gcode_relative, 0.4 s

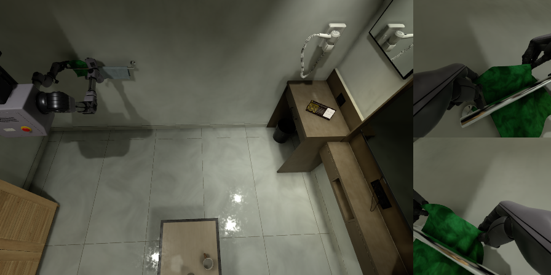R 743 -113 1134, 73 50 -46, 49 9 87, 0, tips 11 43 124, 21 53 126, 5 50 127, -11 47 122, -28 48 109. L 741 63 1103, 69 -56 -46, -47 14 -87, 0, tips 18 -72 112, 24 -88 129, 5 -32 116, -12 -43 56, -28 -40 50. Base. Camera -811 -956 2362, 51 -7 -86, -9 -100 3

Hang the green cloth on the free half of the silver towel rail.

T1 G91 G1 X-33.6 Y0.9 Z-19.9 A-0.1 B-5.4 C0.0 S0.0
T2 G91 G1 X-28.0 Y0.9 Z-26.1 A0.0 B-5.3 C-0.2 S0.0
